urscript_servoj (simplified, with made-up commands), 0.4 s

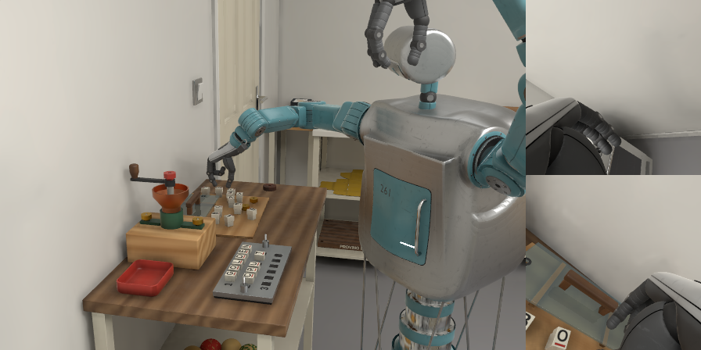R joints 129 103 -120 127 48 -86 74, 377 -523 958, -5 -3 -100, 65 -76 0, 17, tips 15 25 124, 15 69 125, 6 44 74. L joints 147 40 -74 69 -90 115 -150, 451 300 1406, 0 0 -100, -100 0 0, 45, tips 15 -17 124, 21 -77 125, 4 -77 125. Torso joints 276. Base. Camera 985 899 1471, -45 -84 -30, -89 47 1
right: servoj([2.2442, 1.7984, -2.0910, 2.2146, 0.8426, -1.5048, 1.2867])
right: rq_move(210)
right: set_thumb([0.015, 0.025, 0.124])
right: set_index([0.015, 0.069, 0.125])
right: set_middle([0.006, 0.044, 0.074])
left: servoj([2.5712, 0.7028, -1.2847, 1.1965, -1.5749, 2.0141, -2.6249])
left: rq_move(137)
left: set_thumb([0.015, -0.017, 0.124])
left: set_index([0.021, -0.077, 0.125])
left: set_middle([0.004, -0.077, 0.125])
set_torso([0.276])
set_base([0.000, 0.000, 0.0000])

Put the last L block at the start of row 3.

right: servoj([2.2009, 1.9323, -1.9891, 1.9418, 0.9057, -1.2812, 0.9803])
right: rq_move(209)
right: set_index([0.015, 0.068, 0.125])
left: servoj([2.5709, 0.7024, -1.2852, 1.1962, -1.5757, 2.0136, -2.6256])
left: rq_move(136)
left: set_index([0.021, -0.076, 0.125])
set_base([0.000, 0.000, -0.0001])
